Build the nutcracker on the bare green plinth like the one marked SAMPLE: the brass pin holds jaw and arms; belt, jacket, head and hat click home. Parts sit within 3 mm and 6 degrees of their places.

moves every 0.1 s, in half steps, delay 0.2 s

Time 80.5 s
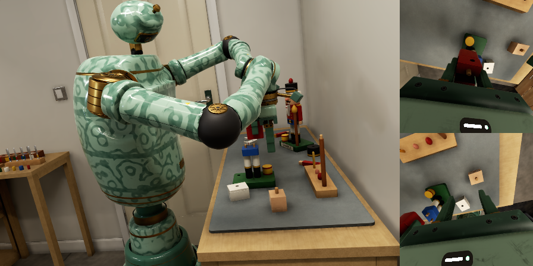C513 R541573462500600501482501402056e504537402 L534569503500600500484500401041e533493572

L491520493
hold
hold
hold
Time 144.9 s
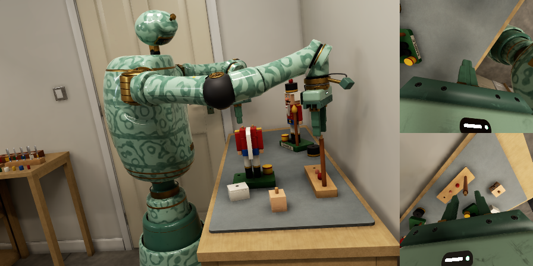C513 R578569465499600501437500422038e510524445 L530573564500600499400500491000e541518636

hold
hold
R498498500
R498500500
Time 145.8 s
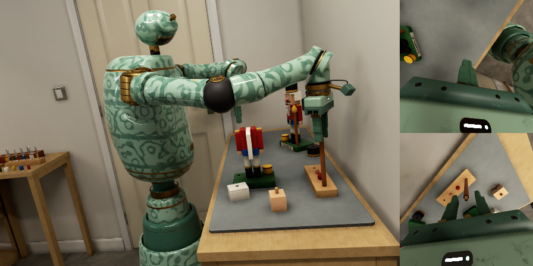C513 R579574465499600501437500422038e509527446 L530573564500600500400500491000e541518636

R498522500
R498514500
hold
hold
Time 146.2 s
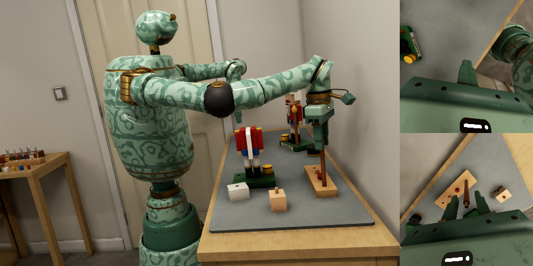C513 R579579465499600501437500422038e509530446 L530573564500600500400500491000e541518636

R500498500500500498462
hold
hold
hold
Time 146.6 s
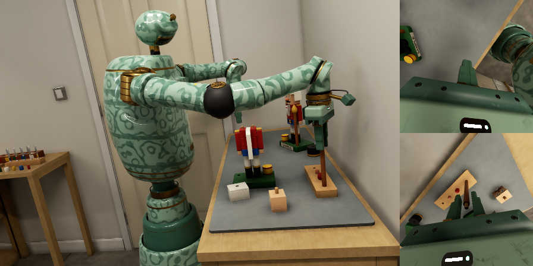C513 R579579464500600501437501422012e509530446 L530573564500600500400500491000e541518636

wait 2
R498486500
R498472500
R498462502
R497456506
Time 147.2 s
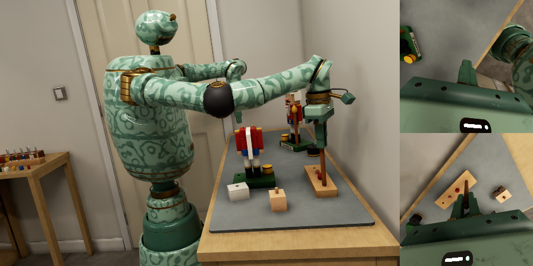C513 R579576464500600501437501422012e509528445 L530573564500600500400500491000e541518636

R491440523500498502500
R482428545500496502500
R469432573500494500500
R460446592502492500500
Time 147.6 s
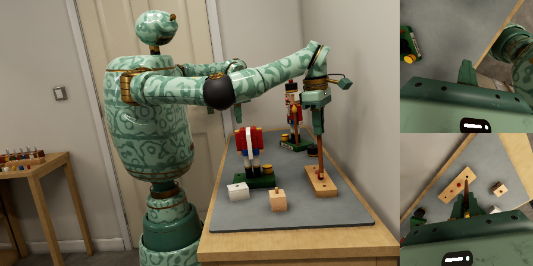C513 R577564469500600501439500421012e510522445 L530573564500600500400500491000e541518636

R453464601502490502500
R447478604500490502500e510484515
R439492603500490502500e513492519
R433504600502490502500
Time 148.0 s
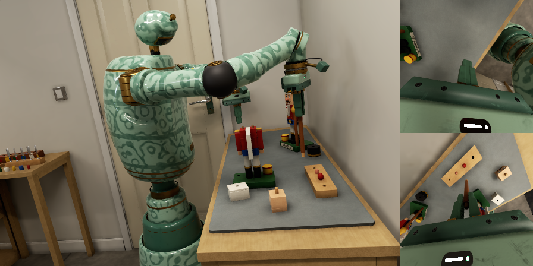C513 R568556490500600501444501417012e511516446 L530573564500600500400500491000e541518636

R426516593502490502500
R421524585500490500500
R416530578500490500500e510514515
R408532569502490502500e508520513
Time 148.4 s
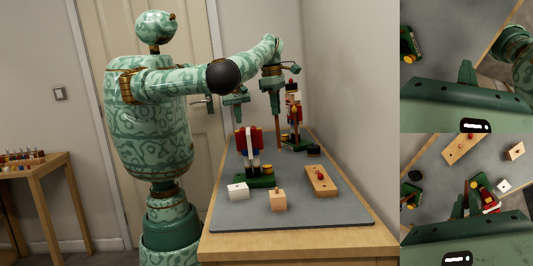C513 R552558509500600500450500413012e513515449 L530573564500600500400500491000e541518636

R399534542502492502500e495520493
R395534512502492502500e482516474
R400530475500494502500e468516454
R415526453500496502500e456518441
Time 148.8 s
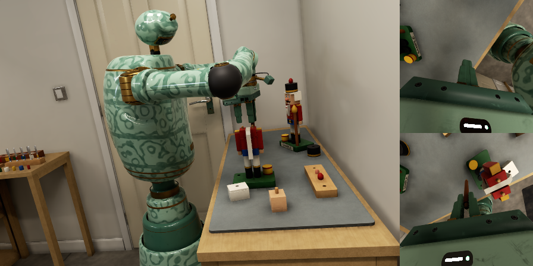C513 R532565518501600501456501410012e512519448 L530573564500600500400500491000e541518636

R442528459
R469530476
R489518491
hold
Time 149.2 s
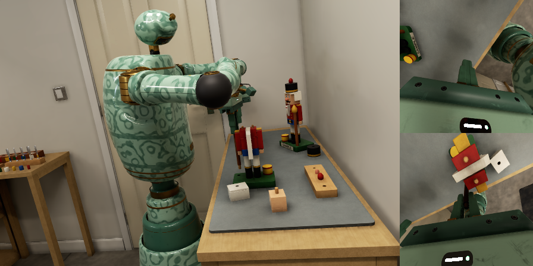C513 R519571510500600501457501410012e505523439 L530573564500600500400500491000e540518636

R498500500
hold
hold
R500506500
R498512498498500500500
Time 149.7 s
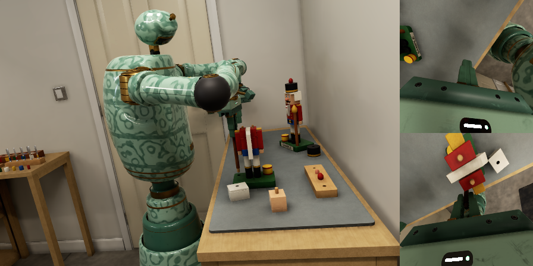C513 R519572510500600501457501410012e505523439 L530573564500600500400500491000e541518636

R498514498
R498514500
R498516500
R500518500
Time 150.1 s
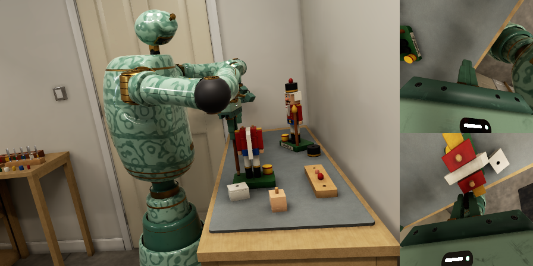C513 R519575510499600500457500410012e504525439 L530573564500600500400500491000e541518636

R500518500
R498514500
R498508500
hold
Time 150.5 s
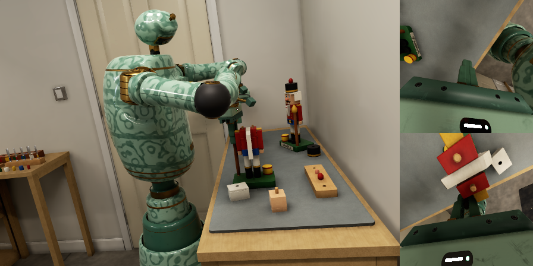C513 R519579510499600500457500410012e504528439 L530573564500600500400500491000e541518636

hold
hold
R500500500
hold
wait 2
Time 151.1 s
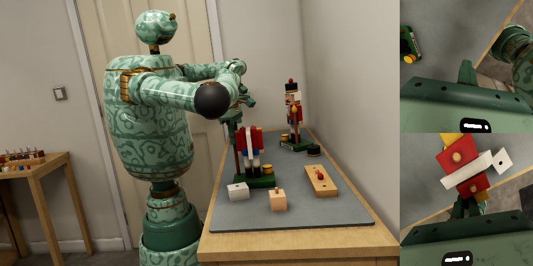C513 R519579510499600500457500410012e504528439 L530573564500600500400500491000e541518636

R498500500500500500511
hold
hold
R500498500
R500488500 L503502510500500500540
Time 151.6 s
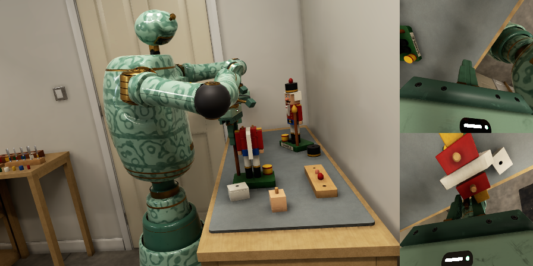C513 R519579510499600500457500410023e504528439 L530573564500600500400500491000e541518636

R500466500 L512508533500498500540
R500444500 L522516560500494500540
R498430502 L530524587500488500540
R505426491 L538530602500484500540
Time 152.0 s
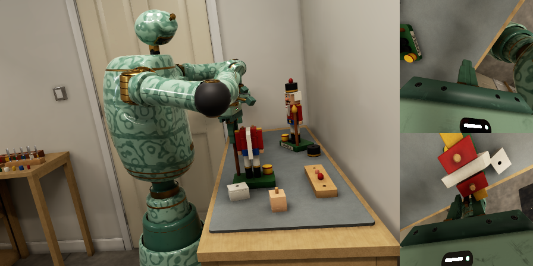C513 R519574510499600501457500410023e505523439 L532574569500600500401500490000e538519643

R519428463e479456477 L541532610500482500516
R531434431 L541532610500480500500
R534446407 L541530608502478500500
R526460392 L543530609502478500500
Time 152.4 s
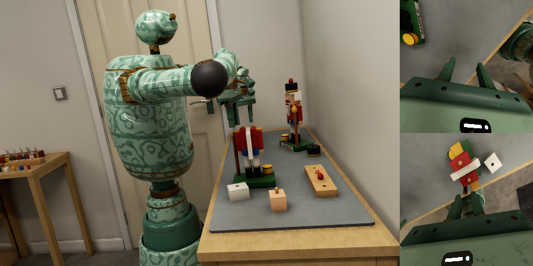C513 R521559505500600500457500410023e500512434 L541581591500600499402500478049e524523664

R503482383 L541530610500478500500
R476504380e397520439 L541530610500478500500
R455522387500500500500 L541530610502478500500
R448530400 L541530610502478500500
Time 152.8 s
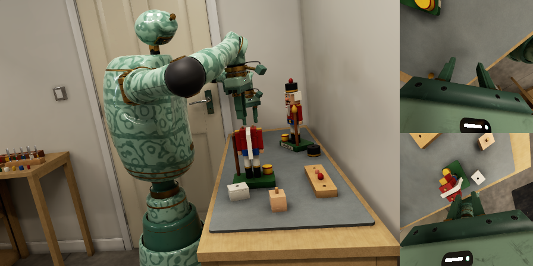C513 R525552482500600501457501410023e482512421 L550588614499600499407499462049e510524676

R455526423 L543532609502478498500
R469520450 L543534609500480498500
R485510476 L540536606500484500500
L536538592502486500500
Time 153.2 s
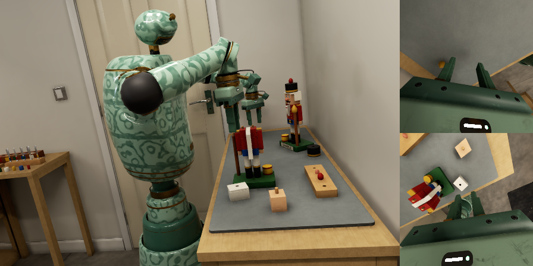C513 R515557463500600501457501410023e461515415 L559594637499600500414500448049e502523680

L527538563502490498500
L515532534
L506516511
hold
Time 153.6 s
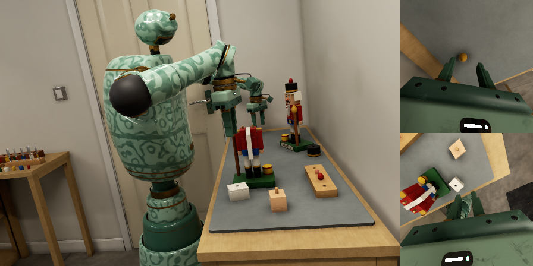C513 R514558461500600501457501409023e460516414 L565603655499600500419500441049e502525680

L500500498
hold
L498506498
L498520498
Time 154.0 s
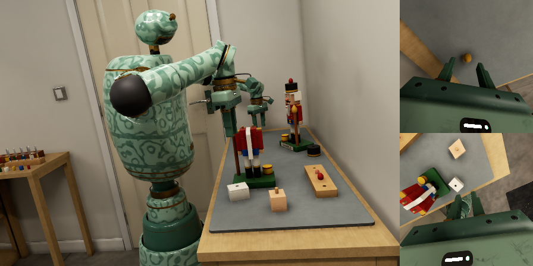C513 R514558461500600501457500410023e460516414 L566604655500600500419500441049e502526680

L498532498
L498534498
L498530498500498500500
L498526500
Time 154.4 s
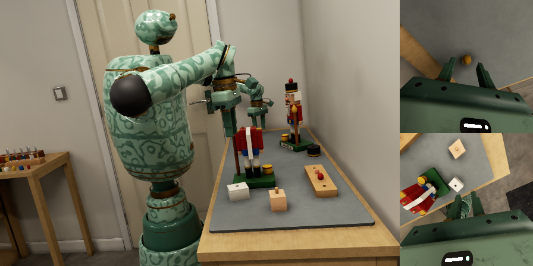C513 R514558461500600501457500410023e460516414 L565609655500600500419500441049e503528679

L498522500
L500512500
hold
hold
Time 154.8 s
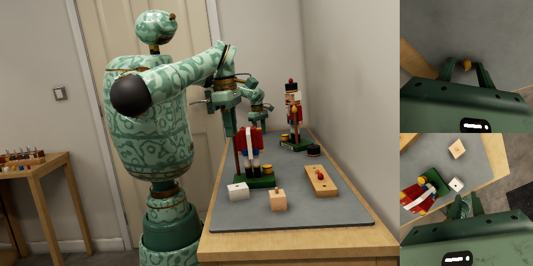C513 R514558461500600501457500410023e460516414 L565614655500600500420500440049e504529678

L498498500500500500460
L498500500500500500460
L500500500500500500468
hold
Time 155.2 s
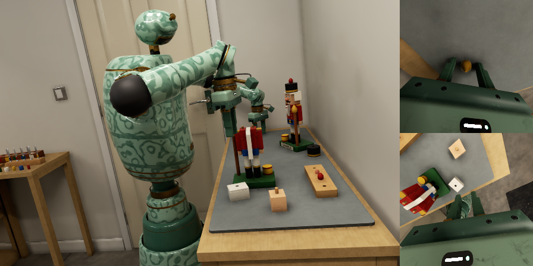C513 R514558461500600501457500410023e460516414 L565614655500600500420500440023e504529678

hold
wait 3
L495476491
L491454475
L482444442
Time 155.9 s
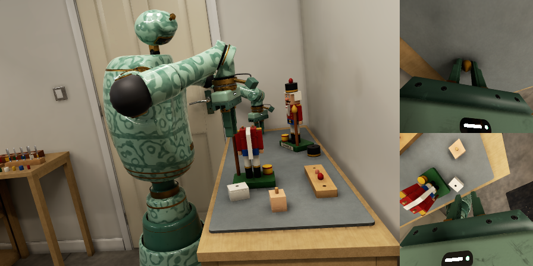C513 R514558461500600501457500410023e460516414 L565614655500600500420500440023e503529679

L472448411
L466452394
L465458388
L465462388498502502500e538498479
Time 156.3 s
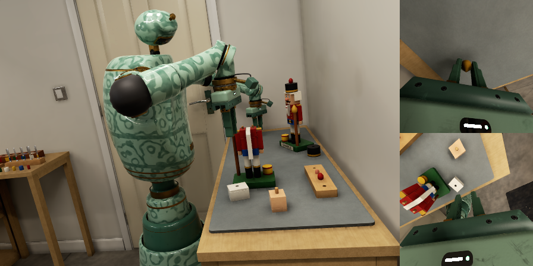C513 R514558461500600501457500410023e460516414 L562604644500600501420501440023e503526679

L465464388e545498472
L463464386e552500465
L463464386
L465464388
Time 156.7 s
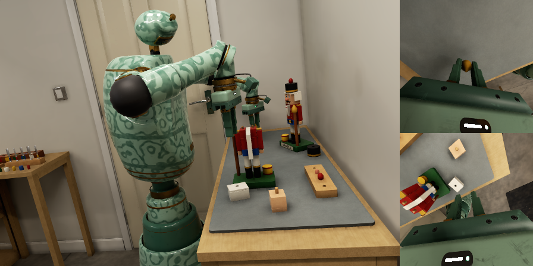C513 R514558461500600501457500410023e460515414 L553595617500600500419500441023e513526673

L465462388
L463462390500502500500
L465462390
L465464388
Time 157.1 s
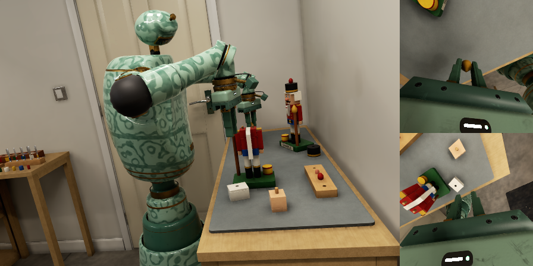C513 R514558461500600501457500410023e461516414 L545587593500600500419500441023e527525660

L465464388
L465462390
L465462390
L465462390
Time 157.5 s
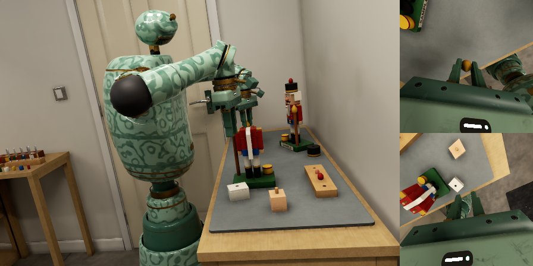C513 R514558461500600501457500410023e461516414 L538579569500600500419500442023e540519638

L465462388e521472386
L463462388
L463464388498502500500
L465464390
